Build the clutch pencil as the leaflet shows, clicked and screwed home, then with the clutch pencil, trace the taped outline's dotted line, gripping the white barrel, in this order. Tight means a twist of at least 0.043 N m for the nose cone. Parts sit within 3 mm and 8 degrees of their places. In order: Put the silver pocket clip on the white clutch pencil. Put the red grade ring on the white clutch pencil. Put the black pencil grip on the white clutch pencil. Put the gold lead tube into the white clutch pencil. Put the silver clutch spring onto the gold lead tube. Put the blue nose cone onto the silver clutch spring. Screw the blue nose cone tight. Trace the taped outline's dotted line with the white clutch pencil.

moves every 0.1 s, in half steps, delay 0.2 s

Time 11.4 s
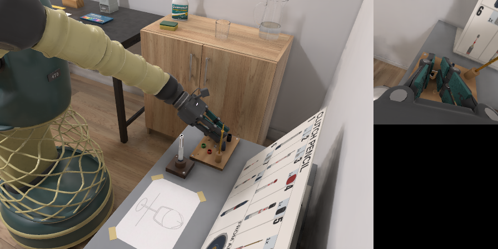C538 R534650432579554470465500406016e427544378

R500486500
R499472498
R488454488500502500500e472470490
R475440474500506500500e457462482
R459438457500510500500e442456473
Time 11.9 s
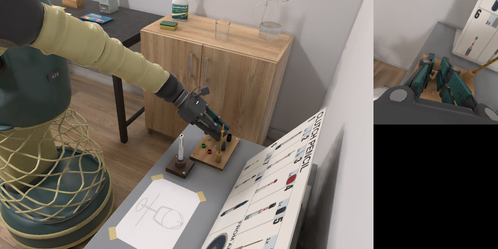C538 R534648432579554470465500406016e425542378

R447440444500512500500e434456468
R443442440500512500500e428458466
R441444436500514500500e427460469
R441444436500514500500e424462470
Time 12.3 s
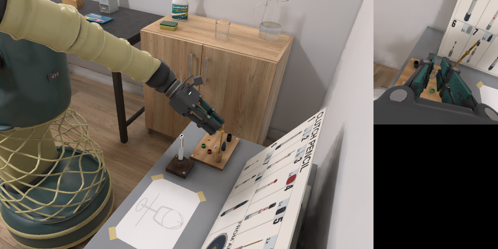C538 R524633421577554465458500409016e409531370

R442444438498514501500e424466472
R447450444498512501500e430472476
R457460451501512502500e439478481
R470480467501508502500e464488487
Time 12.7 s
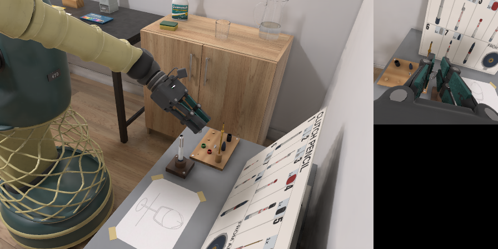C538 R512621408573554458450500413016e393524363

R486498482e486498493
R496504495498502501500e500502500
R500502500e503502501
Re503500501
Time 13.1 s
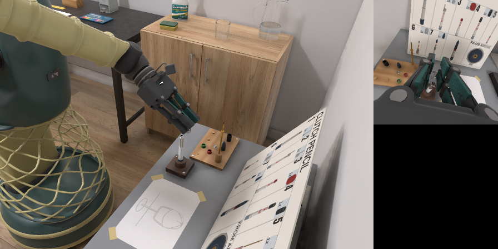C538 R506618401571554455446500416016e388523361

hold
R498502501
R488504503
R480508504
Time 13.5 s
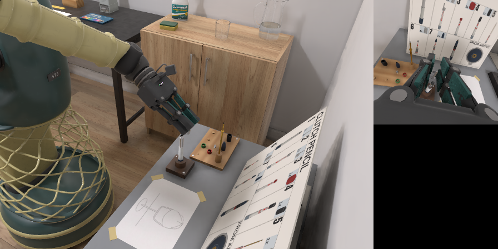C538 R506618401570554454446500416016e388523361

R482512504
R491514500
R497514499500502500500
R498512501
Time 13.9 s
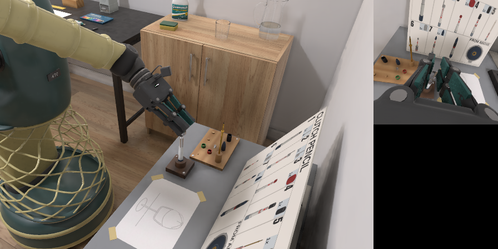C538 R503619402571554454446500416016e387523360

R499508503
hold
hold
hold
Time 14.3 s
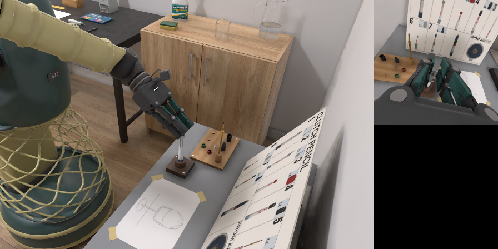C538 R503622402570554454445500416016e389523360

R500516500
R500536500e518522492
R500554500e528534490
R500562500e534536492
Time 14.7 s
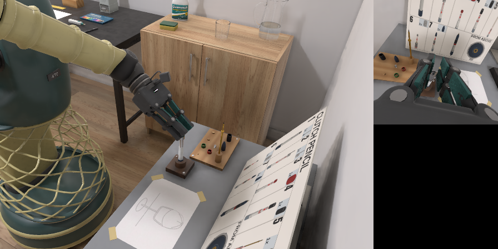C538 R503624402570554454445500416016e389524360

R501564502e536536493
R501562502
R501546502
R500530500
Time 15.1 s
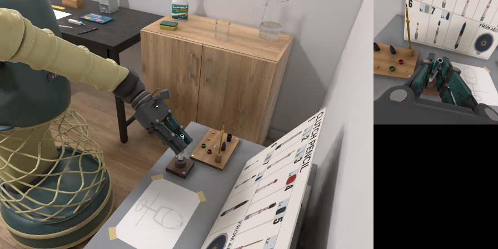C538 R503638402570554454445500416016e396532359

R498520501
R498520501
hold
hold
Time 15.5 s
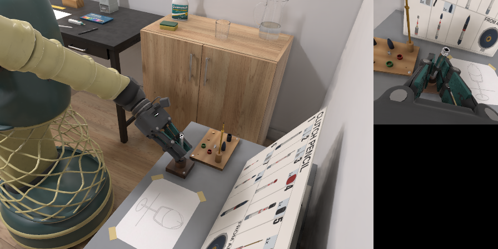C538 R503643402571553453445500416016e401535359

R502514499
hold
R502512499
R502508499
R500502500
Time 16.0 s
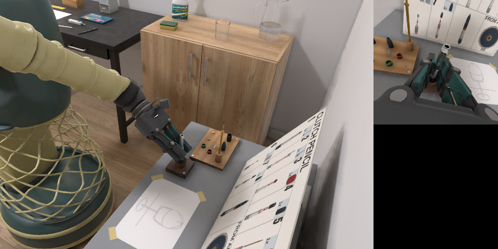C538 R503644402571553453445500417016e401536359

R500496500e492502492
R500492500e492500492
Re495496498
R500494500
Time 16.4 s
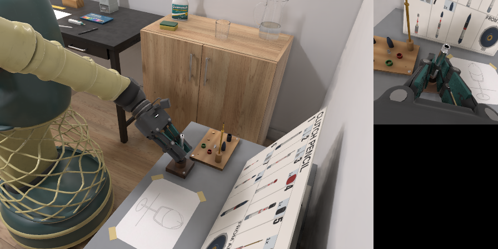C538 R503644402570554454445500416016e401536358

hold
hold
hold
R500504500
